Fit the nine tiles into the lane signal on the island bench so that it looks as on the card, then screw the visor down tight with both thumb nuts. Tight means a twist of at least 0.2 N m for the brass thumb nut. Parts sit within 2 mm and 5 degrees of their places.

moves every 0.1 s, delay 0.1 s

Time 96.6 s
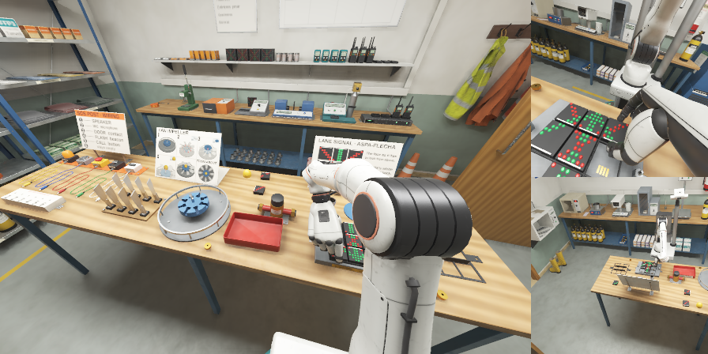C536 R567650340536593490476499403031t521530677i522602678m509564589r486561579l469559572e545545288

Rt501511498i501491499
Rt500504500i500497500
Rt500499500i500501500
Rt500498500
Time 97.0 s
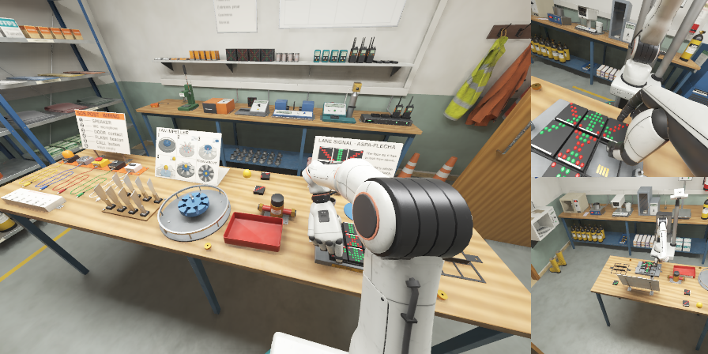C536 R567650340536593491476499403034t521529677i521604678m509564589r486561579l469559572e545545288

Rt500498500i500501500
Rt500498500i500502500
Rt500494500i500506500m500499502r500499502l500499502
Ri500506500m500499508
Rt500497500i500504500m500497511r500497509l500499506
Rt501499500m500498510r500498506l502496506
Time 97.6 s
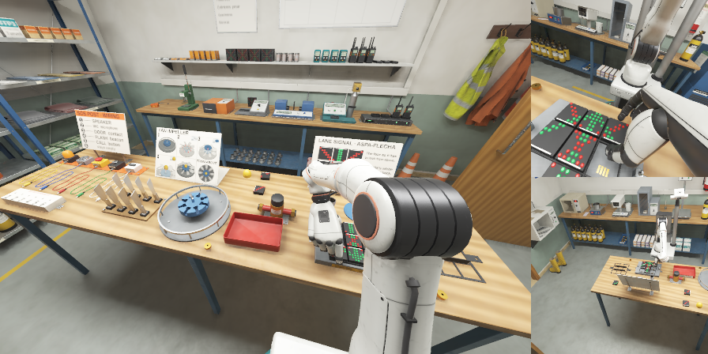C536 R567650340536593490476499403041t521523677i521609678m509563592r486560581l468558573e545545288

Rm500500508l501498508
Rr500498505
R501497499l500501504
R503489501m500500501r500499504
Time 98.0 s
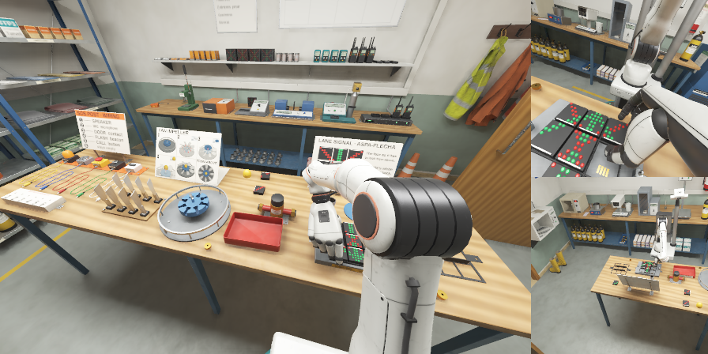C536 R567650340536593490476499403042t522522677i521610678m509562604r486557588l469556582e545545288

R508481504500499500500t500498500i500502500r500501502l501500502
R521481511500494499500t500497500i500504500r500501502
R535485518500489498500
R547490524499485497500
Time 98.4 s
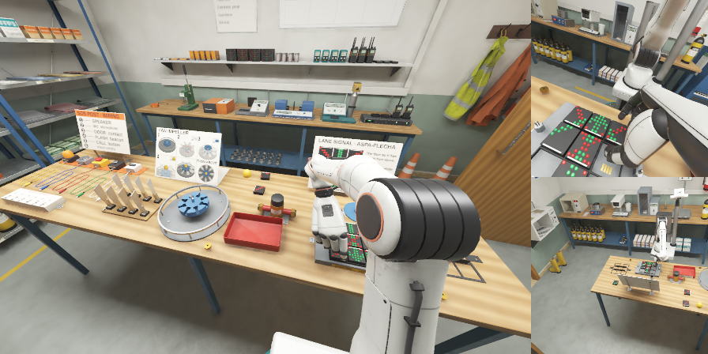C536 R571643342536593492480500402044t521521677i521612678m509562605r486557593l470556585e546544287

R552495527499482496500
R555498529500479496500
R554499529501477495500
R555500528501475495500
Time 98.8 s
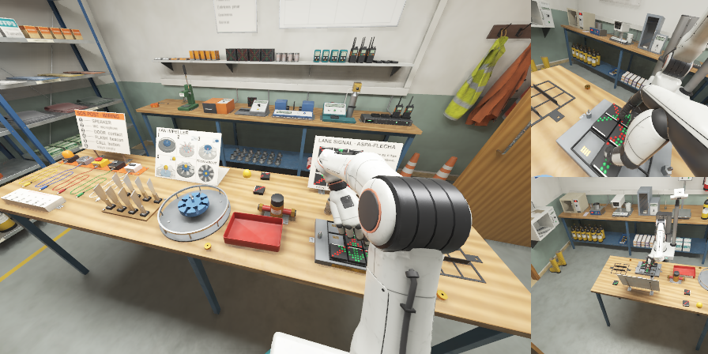C536 R593641354540592501506499400047t521520677i521614678m509562605r486557593l470556585e549547291

R555501528502473495500
R555501528503473495500
R555500527503473495500
R555500527503473495500
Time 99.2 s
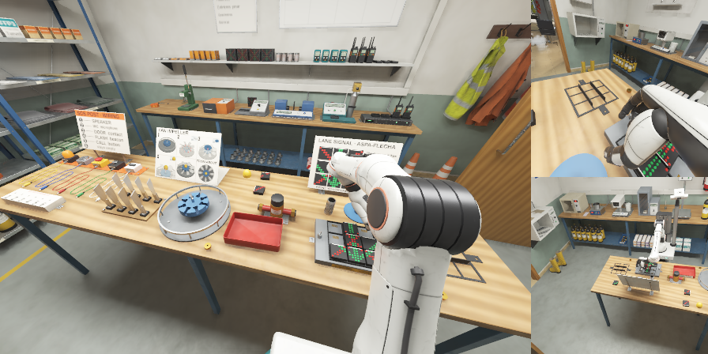C536 R617641368542589518543499410047t521520677i521614678m509562605r486557593l470556585e553547291

R555501527504473495500
R554501527504473496500
R556501527504474497500
R556501527505476497500
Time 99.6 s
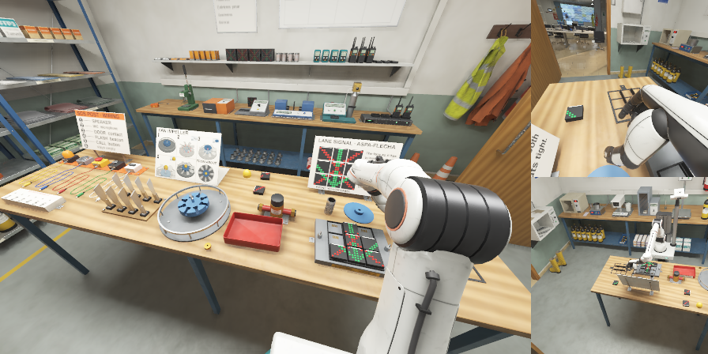C536 R641642381535586537574498433047t521520677i521614678m509562605r486557593l470556585e559547288

R555503527505478497500
R553505526504480498500
R547506523504483498500
R538508519504487498500
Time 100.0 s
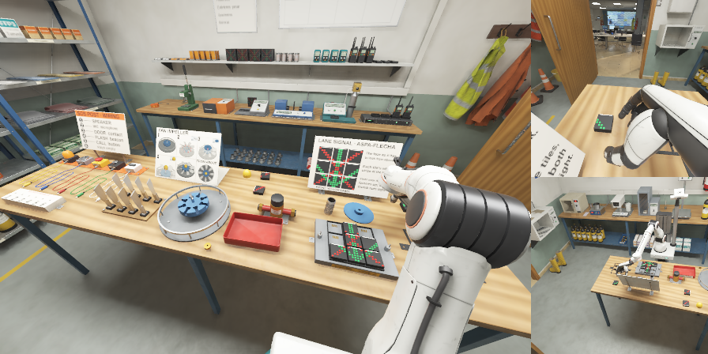C536 R664644395522584550592499461047t521520677i521614678m509562605r486557593l470556585e570551290

R529510514503491498500
R517512508
R507511503502499499500
R501506500
